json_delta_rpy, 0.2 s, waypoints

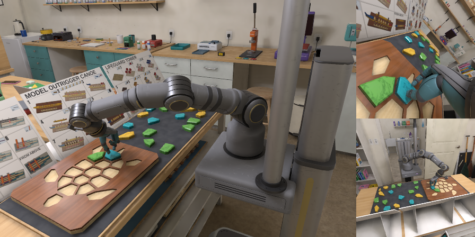R 510 201 64, 0 0 -100, -8 -100 0, 7, tips 13 26 105, 13 53 105, 6 36 63. Base. Camera -116 824 589, 43 -79 -44, -89 -46 -4

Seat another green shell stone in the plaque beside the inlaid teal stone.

{"arm": {"position": {"x": -5.8, "y": -16.3, "z": 17.5}, "rotation": {"roll": -0.1, "pitch": 0.0, "yaw": -4.0}, "grip": 0.40, "thumb": {"thumb_x": 0.0, "thumb_y": -19.0, "thumb_z": 0.0}, "index": {"index_x": 0.0, "index_y": 19.0, "index_z": 0.0}, "middle": {"middle_x": 0.0, "middle_y": 0.0, "middle_z": 0.1}}, "base": {"forward": 0.0, "left": 0.1, "turn_left": 0.0}}
